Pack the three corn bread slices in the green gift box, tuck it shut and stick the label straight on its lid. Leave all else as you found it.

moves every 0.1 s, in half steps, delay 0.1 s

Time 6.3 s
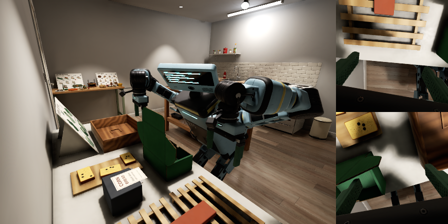C517 R460576448500600500454500589110e462537523 L543580366500600501454499589110e618537383

hold
R500496500 L500496500
R502484500e492504497 L500484500e501494496
R502468500e491500493 L502468500e503482494
R500456500e495488493 L500458500e502470496
R500448500500500502500e501480492 L500450500500500502500e500462500
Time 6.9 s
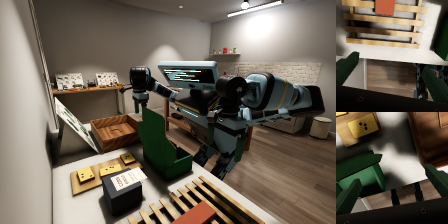C517 R460570449500600500454500589110e461537522 L544574366499600500454499589110e618535383

R502452500e503476494 L500452500e500462500
R502456500e505472495 L502456502e500462500
R500458500e504470497 L500458500e500460500
R500460500e504468497 L500458500e500458500
R500458500e504466497 L500460500e500456502
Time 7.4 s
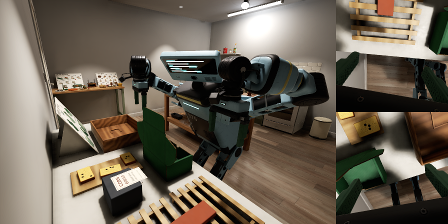C517 R461557449499600500454500589110e462530521 L544561366499600500454499589110e618524383

R500456500e506466497 L500458500e500456502
R500458500e506466497 L500458500e500456502
R500462500e506468497 L500460500e500456502
R498470500e506472497 L498468500e500458500
R498482498500500498500e502478498 L498480500500500498500e499464496
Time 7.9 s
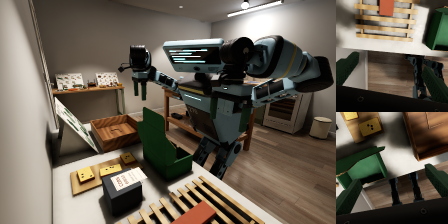C517 R461546449499600500454500589110e464520520 L544550366499600500454499589110e618512383

R498498498e500492500 L498496500
Re498504498 L498504498
hold
hold
hold
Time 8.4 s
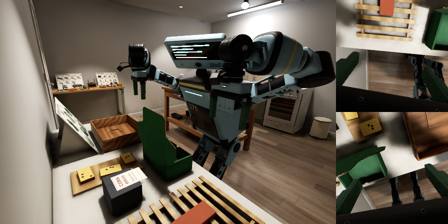C517 R460545448500600500454500589110e464519519 L543549365500600501454499589110e617508382

hold
hold
R502500496496500498500
R507502493495502493500
R509502489491502491500
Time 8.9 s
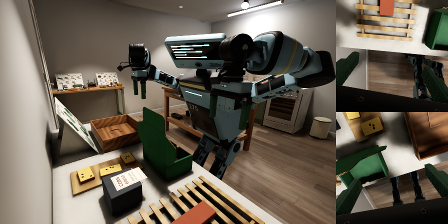C517 R461545448502600499454502589110e464519520 L543549365500600500454499589110e617508382

R512502485487502488500e493502509
R516502484486504486500e490504513
R521500480484504482500e491508511
R523498477480506479500e488510513
R525496475477508475500e485508520 L500500500
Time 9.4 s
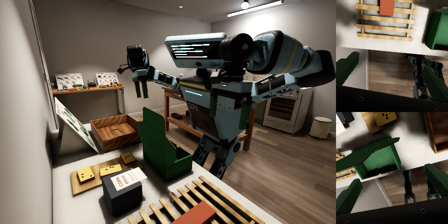C517 R465546443515598486459520589110e462520522 L543549366500600500454500589110e618507382

R532488474475510471500e483514520
R532480472476512469500e485514520 Le502494502
R532476472475512462500e485516524
R532470472473514458500e481522526
R532454474473518456500e482520528
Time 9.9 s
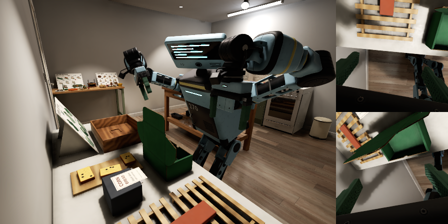C517 R474541436541583461479550584110e458524527 L543549366500600501454499589110e617507383

R527448477474520450500e482520532
R521440480475522446500e482522534
R512432483475522442500e482524530
R502424488478524439500e483526536
R489420495480526433500e483526538
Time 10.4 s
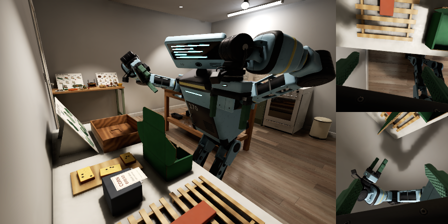C517 R479525430562544435526567569110e453530535 L543549366500600500454499589110e618507383

R474414501481526431500e485526540
R457418505483526427500e485534536
R444420511485528424500e487530541
R430430515488528422500e489530543
R414438523490526420500e491530541
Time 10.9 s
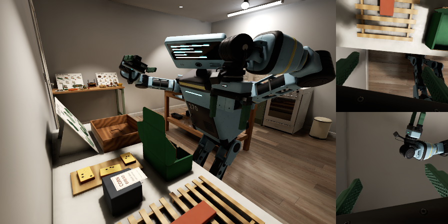C517 R469502431553490416580537546110e449537546 L543549366500600500454499589110e618508383

R402454528492526418500e492530543
R393470533496526417500
R388488538499526415500
R386508542499526415500
R386528544500526417500
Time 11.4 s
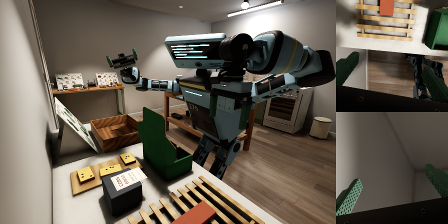C517 R440494440509461408591466523110e447544558 L543549366500600500454499589110e618507383

R391548549502526418500e502524547
R399562552504526418500e504524547
R409572553506526422500e505520541
R419572552507526426500e504514533
R429568553509524431500e504506529
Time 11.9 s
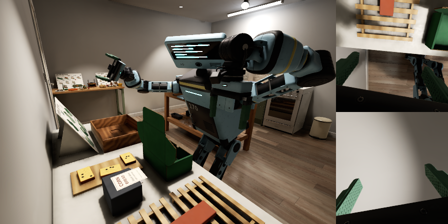C517 R412509454460478411543410503110e447551571 L543549366499600500454499589110e618507383

R443564551510524435500e503502521
R457564551512522439500e504500519
R471570551513520441500e504500519
R483570552515518443500e504500517
R493582558515516441500e504504517
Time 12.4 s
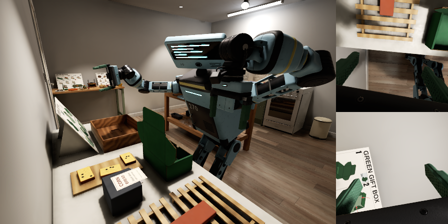C517 R400528468441518422483402490110e448552577 L543549366499600500454499589110e618507383

R493596568512520435500e507508527
R496612578509524429500e510512535
R499616587507528426500e513514540
R507610590507532430500
R515600585508532435500
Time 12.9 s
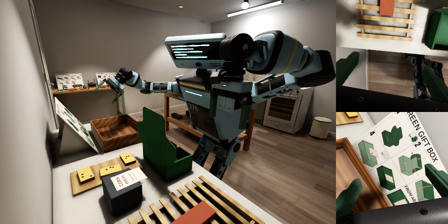C517 R399556489452562438425434492110e451555586 L543548366499600500454499589110e618507383

R522590577508528440500
R525574572509526449500
R528562564508524455500
R527550556507522461500
R524538547506518467500
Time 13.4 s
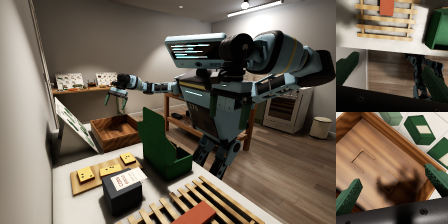C517 R405578509476585452403479512110e455559595 L543549366500600500454499589110e618507383

R521530539507514473500
R518522531507512479500
R513516522504508484500
R508508513501504492500
R503504504501502496500
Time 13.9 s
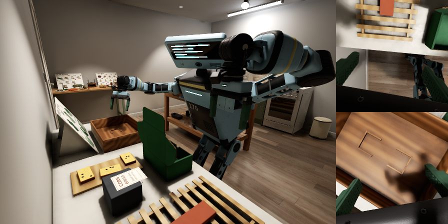C517 R410585518490590459403499523110e457560600 L543549366499600500454499589110e618507383

hold
R500500498
hold
hold
B500499504
B499496512
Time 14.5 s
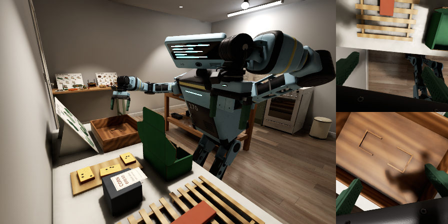C517 R410585518490591459403500524110e457560600 L543549366500600500454499589110e618507383

B498492524
B497488535
B497485545
B497482554
B496479561
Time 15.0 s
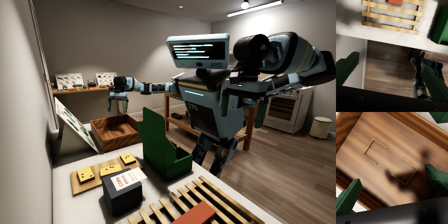C517 R409585506495591458401500513110e447560592 L557549368499600500445499583110e629507393

B496477567
B496476572
B496475576
B496474577
B495474576
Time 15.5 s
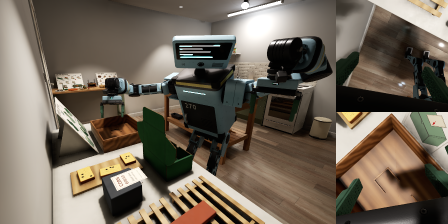C517 R412585475506591458401500487110e426560569 L591549381499600500425499566110e654507424

B495475574
B496476570
R500500500 B497478565
B497481558
B497484550
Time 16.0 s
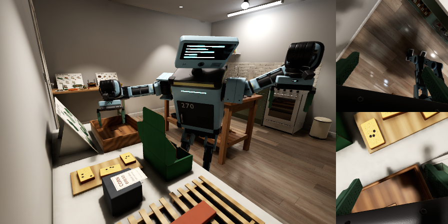C517 R424585443518591462409500458110e409560534 L623549406499600500409499541110e671507469

B497487540
B498490530
B498494519
B499497508
hold
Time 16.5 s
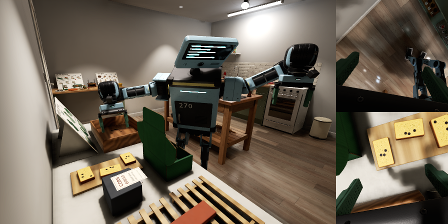C517 R431585431522591464415500447110e406560522 L633549419499600500404499530110e674507483

hold
hold
hold
R506510497500500500460
R513526492500498500460
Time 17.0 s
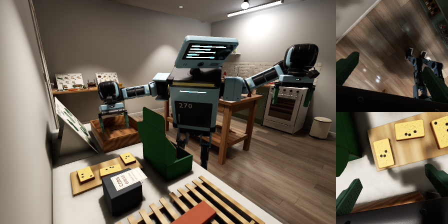C517 R432585431522591464415500447110e406560522 L633549419499600500404499529110e673507483

R526548483500498500460
R535566476500498500500
R540576473500496500500
R539572475
R531552482498498500500
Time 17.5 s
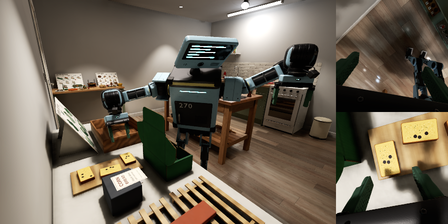C517 R439599426523591465416500445070e409566518 L633549419499600500404499529110e673507483

R517532490
R507514495
hold
hold
hold
hold
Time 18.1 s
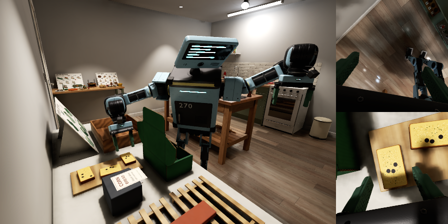C517 R444607423524590464417500445070e411570516 L633549419499600500404499529110e673507484

R502512496
R507524491
R512542483
R515552480500498500497
R512546483
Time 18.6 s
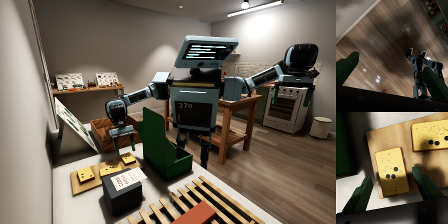C517 R446614421524590465417500444069e412572514 L633549419499600500404499529110e673507484

R507530489500500502497e507506489
R503514494
R502502498500500500497
hold
R500500500500500500497
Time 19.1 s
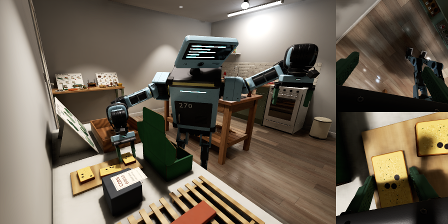C517 R447619419523591465417500444061e414575512 L633549419499600500404499529110e673507484

hold
R500500500500500500497
hold
R500500500500500500497
hold
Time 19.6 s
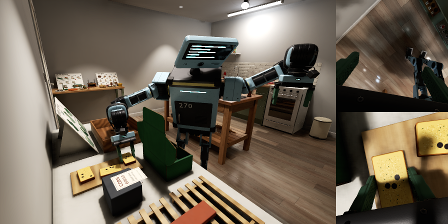C517 R447619419523591465417500444054e414575512 L633549419499600500404499529110e673507483

hold
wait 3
R500500500500500500497
R500500500500500500496
R500500500500500500509
R500500500500500500497
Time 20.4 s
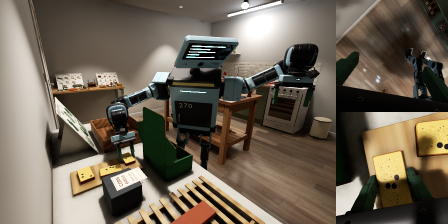C517 R447619419523591465417500444050e414575512 L633549419499600500404499529110e673507483

hold
hold
hold
hold
R500488500
R500472502
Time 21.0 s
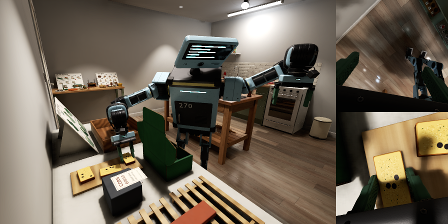C517 R447619419523591465417500444048e414575512 L633549419499600500404499529110e673507483

R494450503500502500500
R485436506500508500500
R465426522500520500500
R448420542500530500500
R449424572500540500500
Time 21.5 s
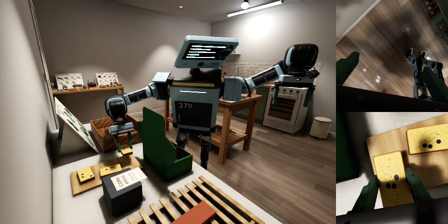C517 R443605421521591463413500451048e411569514 L633549419499600500404499529110e673507484

R463434598500546500500
R489456616500550500500e469456605
R517476619500552500500
R558488602500552500500
R591494576502552498500
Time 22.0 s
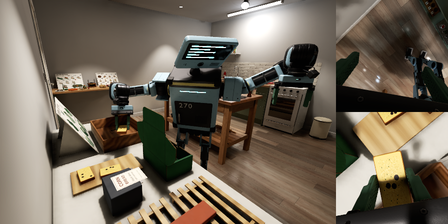C517 R437590448503590457400499493048e403558538 L633549419499600500404499529110e673507483

R613498532502550498500
R624498494500548500500e536524345
R626500464500544500500e559492320
R618500444500542500500e576456328
R604502425500542500500e588434350
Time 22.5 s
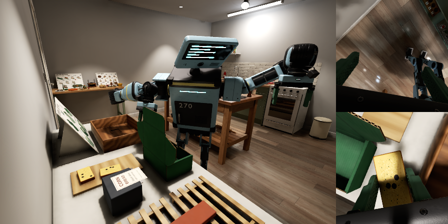C517 R466589454484591461407500538048e410560511 L633549419500600500404500529110e673507483

R590504411500542500500e594422375
R575512399500540498500e602424398
R564518393500538498500e599454418
R549522403498532498500e589492437
R536528420498526498500e575514453
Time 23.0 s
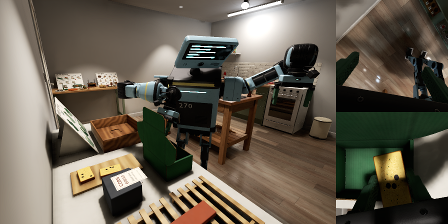C517 R490592429469591471429499571048e438542478 L633549419500600500404500529110e673507483

R523524444498518498500
R514516466498510498500
R506510485500504498500
hold
hold
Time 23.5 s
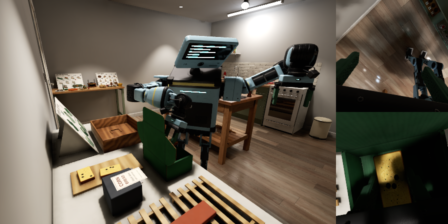C517 R496597416465591475441500581048e451545471 L633549419499600500404500529110e673507484

hold
R498510500
R496526499
R494546499500502500500
R492562499
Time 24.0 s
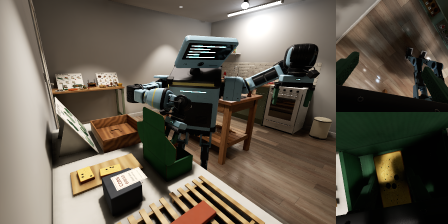C517 R496599416466591475441500581048e450547471 L633549419499600500404499529110e673507484

R490570499498502500500e498532502
R490568499
R494554499500502500500
R496542501
R498530500
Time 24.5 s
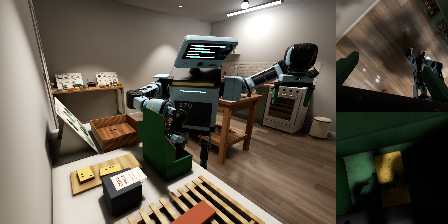C517 R493617415465591476443500582048e450555471 L633549419499600500404499529110e673507484

R498522500500500500520
hold
R502504500
R502500500
hold
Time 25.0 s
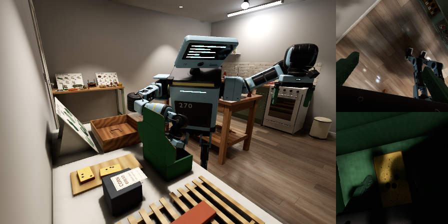C517 R493622415465591476443500582068e450558472 L633549419499600500404499529110e673507484

hold
R500486500
R502470502
R505446505e496468498
R507426507500500500539e496456498
